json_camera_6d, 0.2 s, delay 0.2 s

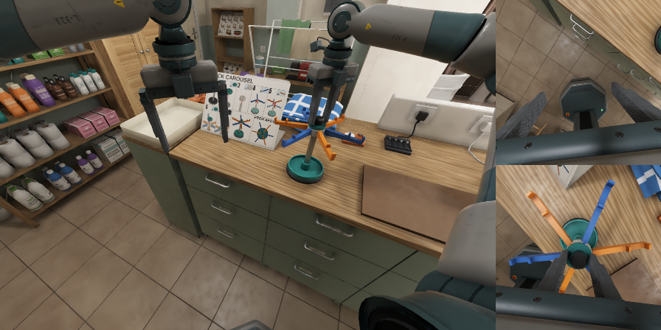R 234 -152 611, 0 74 67, 95 -21 23, 42. L -124 -58 443, 0 74 67, 96 -20 22, 128. Base. Camera 541, 0 -74 -67
{"right": {"position": [0.234, -0.152, 0.611], "rotation": [-0.308, -0.641, 0.703, 0.952, -0.206, 0.228], "gripper": 0.042}, "left": {"position": [-0.124, -0.058, 0.443], "rotation": [-0.296, -0.643, 0.706, 0.955, -0.198, 0.220], "gripper": 0.128}, "base": [0.000, 0.000, 0.000]}

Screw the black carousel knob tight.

{"right": {"position": [0.235, -0.152, 0.612], "rotation": [-0.483, -0.591, 0.646, 0.876, -0.323, 0.358], "gripper": 0.002}, "left": {"position": [-0.124, -0.058, 0.443], "rotation": [-0.296, -0.643, 0.707, 0.955, -0.197, 0.220], "gripper": 0.128}, "base": [0.000, 0.000, 0.000]}
